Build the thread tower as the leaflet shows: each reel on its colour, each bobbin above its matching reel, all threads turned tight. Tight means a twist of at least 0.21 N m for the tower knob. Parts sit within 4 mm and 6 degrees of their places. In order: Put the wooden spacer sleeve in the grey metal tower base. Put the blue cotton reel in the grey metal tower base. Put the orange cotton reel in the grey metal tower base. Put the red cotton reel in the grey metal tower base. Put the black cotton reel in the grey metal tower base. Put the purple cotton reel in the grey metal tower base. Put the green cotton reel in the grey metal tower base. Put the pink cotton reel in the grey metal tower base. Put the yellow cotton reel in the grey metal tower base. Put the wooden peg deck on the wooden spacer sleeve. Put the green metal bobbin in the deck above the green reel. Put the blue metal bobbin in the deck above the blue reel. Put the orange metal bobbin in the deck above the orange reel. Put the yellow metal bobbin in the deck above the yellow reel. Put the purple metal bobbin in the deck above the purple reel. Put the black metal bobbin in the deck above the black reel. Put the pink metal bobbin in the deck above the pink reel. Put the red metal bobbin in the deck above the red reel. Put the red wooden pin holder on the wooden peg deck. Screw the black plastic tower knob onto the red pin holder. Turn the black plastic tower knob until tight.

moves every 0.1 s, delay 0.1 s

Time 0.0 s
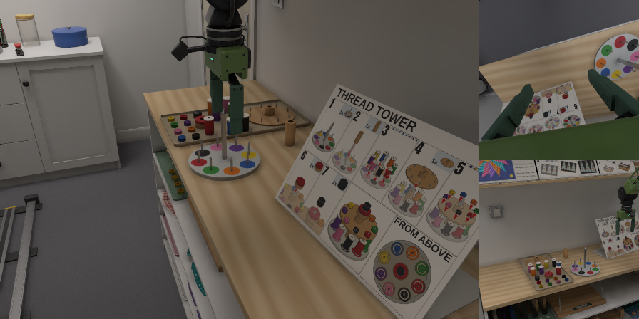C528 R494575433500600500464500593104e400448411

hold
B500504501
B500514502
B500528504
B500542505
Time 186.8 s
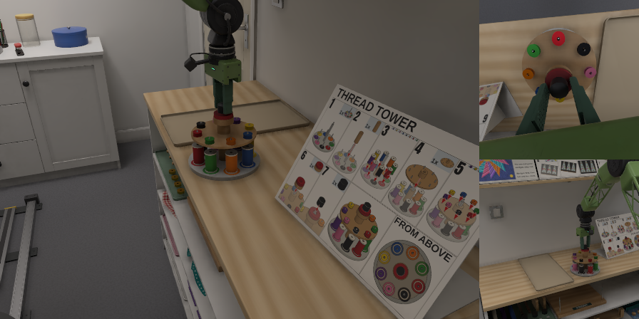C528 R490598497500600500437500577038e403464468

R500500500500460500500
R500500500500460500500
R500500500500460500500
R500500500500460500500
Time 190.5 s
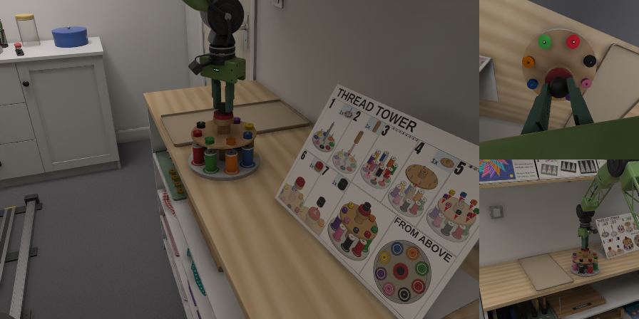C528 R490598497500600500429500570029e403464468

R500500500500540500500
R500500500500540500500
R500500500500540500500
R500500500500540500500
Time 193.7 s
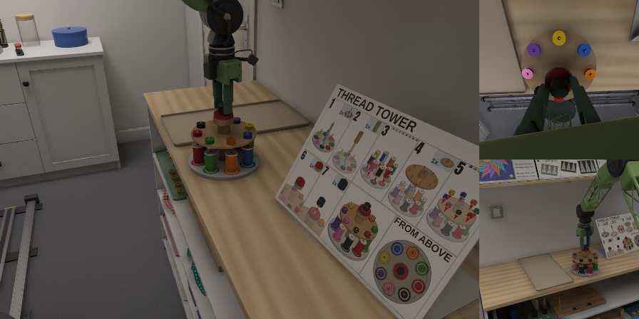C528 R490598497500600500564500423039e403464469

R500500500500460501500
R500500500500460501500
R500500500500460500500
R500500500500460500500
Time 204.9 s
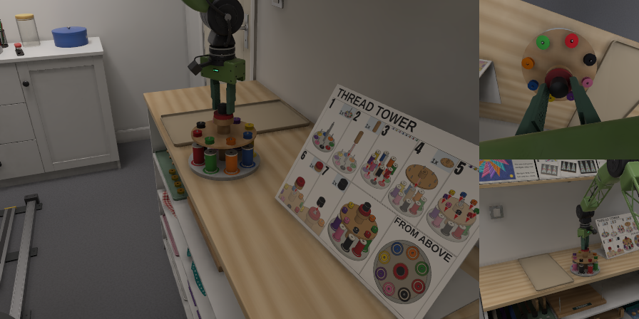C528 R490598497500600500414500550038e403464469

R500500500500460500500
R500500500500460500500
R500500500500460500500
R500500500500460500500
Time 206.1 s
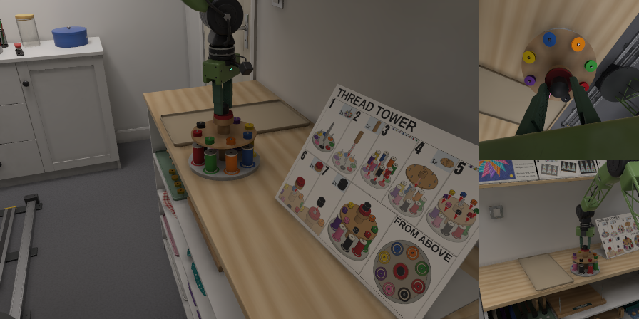C528 R490598497500600500458500409038e403464469

hold
R500500500500500500462
hold
hold
hold
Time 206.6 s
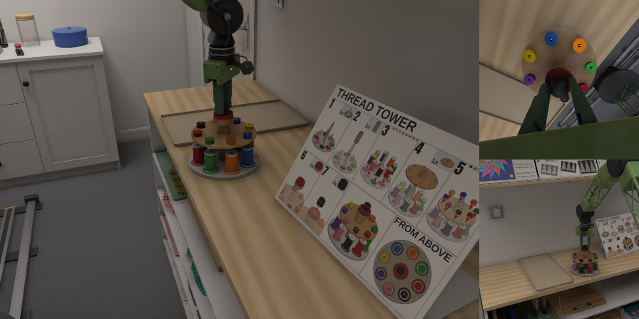C528 R490598497500600500458500409029e403464469

hold
hold
R500500500500502500500
R500500500500516500500
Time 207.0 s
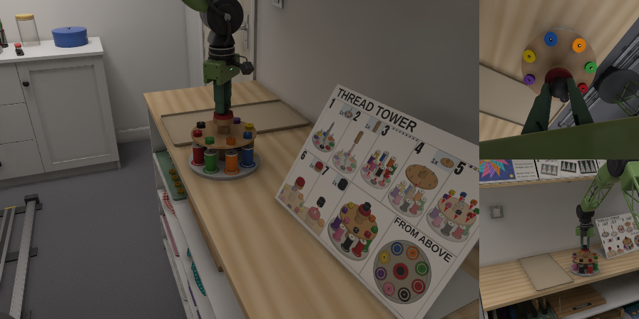C528 R490598497500600500458500409028e403464469

R500500500500531500500
R500500500500538500500
R500500500500540500500
R500500500500540500500
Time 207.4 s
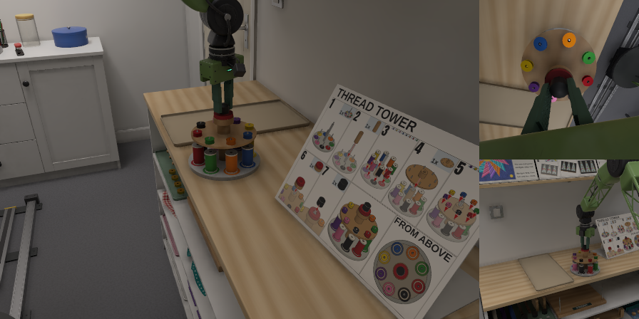C528 R490598497500600500422500437028e403464469

R500500500500539500500
R500500500500539500500
R500500500500540500500
R500500500500540500500
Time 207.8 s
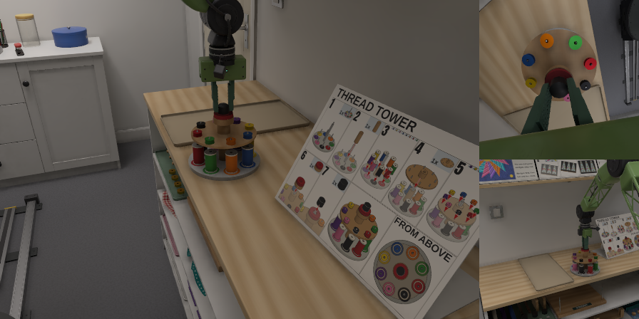C528 R490598497500600500400500492028e403464469

R500500500500540500500
R500500500500540500500
R500500500500540500500
R500500500500540500500
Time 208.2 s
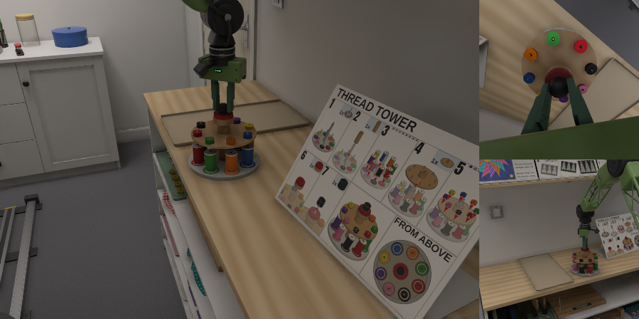C528 R490598497500600500414500551028e403464469

R500500500500540500500
R500500500500540500500
R500500500500539500500
R500500500500539500500
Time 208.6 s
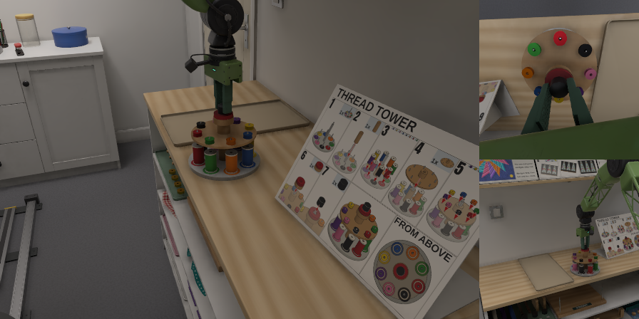C528 R490598497500600500458500591028e403464468

R500500500500540500500
R500500500500540500500
R500500500500540500500
R500500500500540500500
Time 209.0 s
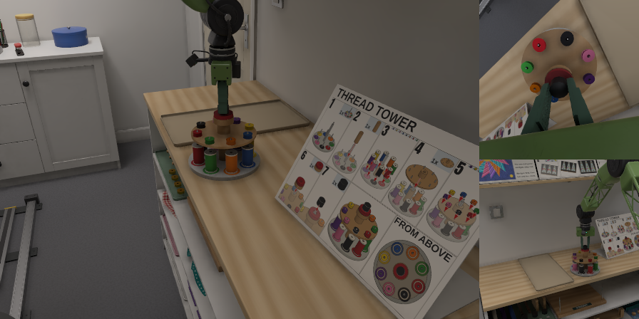C528 R490598497500600500517500599028e403464468

R500500500500540500500
R500500500500540500500
R500500500500540500500
R500500501500539500500
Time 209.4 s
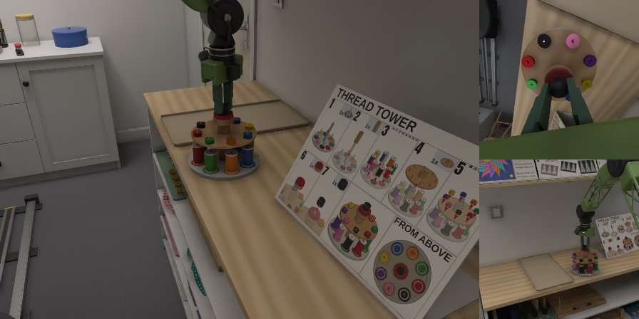C528 R490598497500600500570500571028e403464468

R500500501500539500500
R500500500500540500500
R500500500500540500500
R500500501500540500500
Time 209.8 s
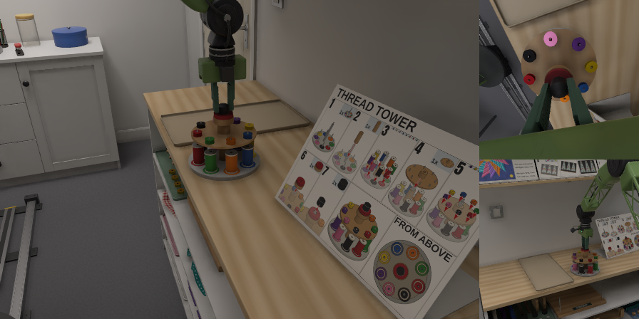C528 R490598497500600500598500519028e403464468

R500500501500538500500
R500500501500525500500
hold
hold
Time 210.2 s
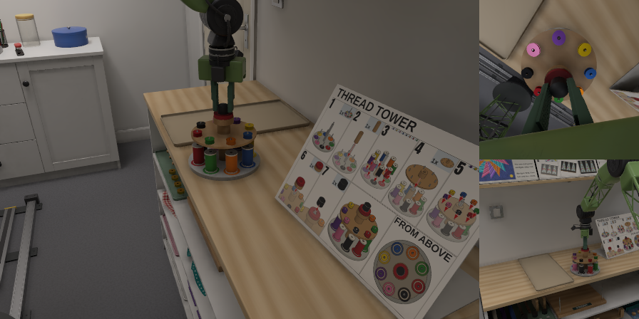C528 R490598497500600500597500476028e403464468

R500500500500501500500
hold
R500500501500502500500
R500500501500516500500
R500500500500532500500
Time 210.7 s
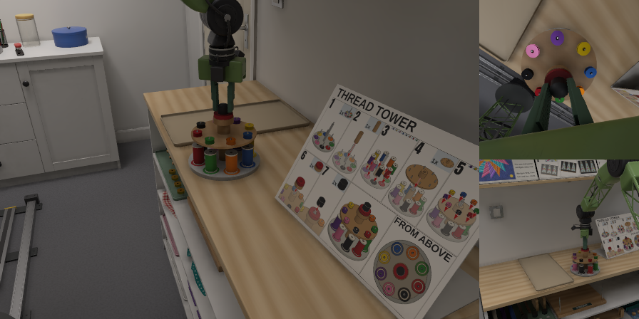C528 R490598497500600500596500472029e403464469

R500500500500530500500
R500500500500516500500
hold
hold
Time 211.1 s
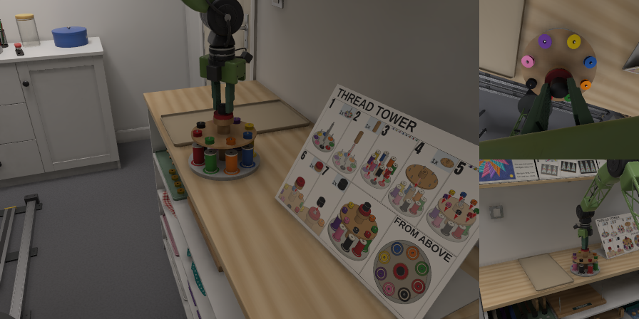C528 R490598497500600500582500443029e403464469

R500500500500501500513
hold
hold
hold
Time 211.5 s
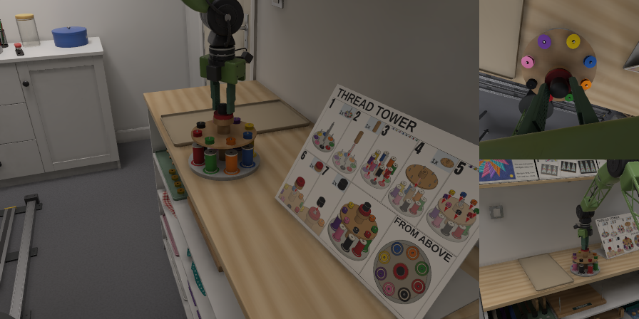C528 R490598497500600500582500442042e403464469

hold
R500495500
R500489500
R499479500
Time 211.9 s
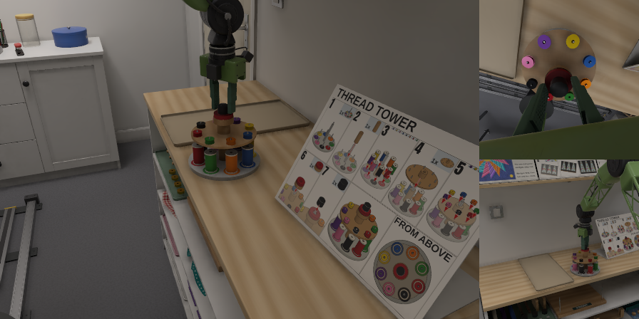C528 R490596497500600500581500442042e402463468

R500472500
R500467500
R500468500
R500474500
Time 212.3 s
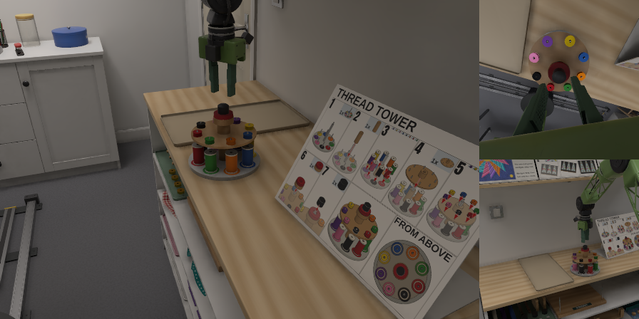C528 R490583497500600500581500442042e396459466

R500480500
R501486500
R500491500
hold
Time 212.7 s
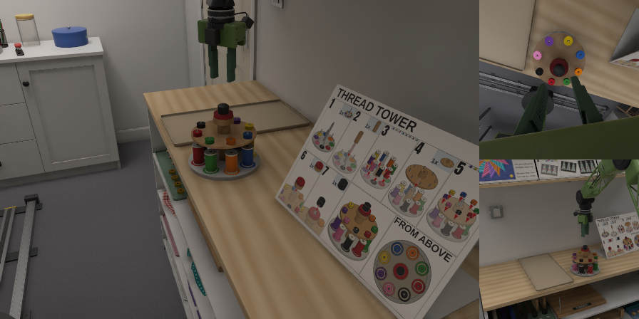C528 R490576497500600500581500442042e394456466

hold
hold
hold
hold
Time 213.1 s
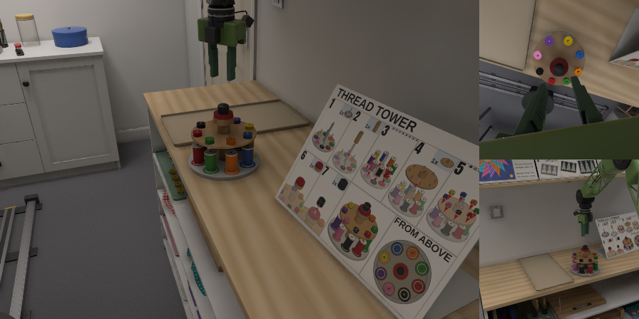C528 R490576497500600500581500442042e394456466

hold
hold
hold
hold
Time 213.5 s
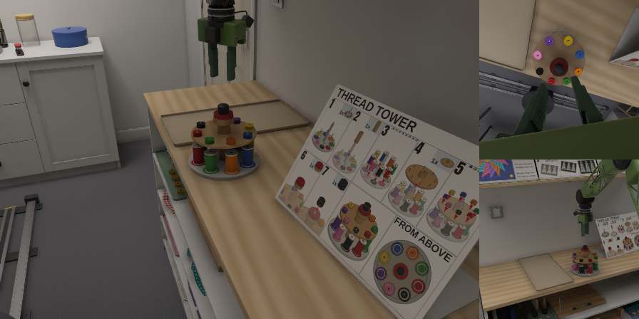C528 R490576497500600500581500442042e394456466

done
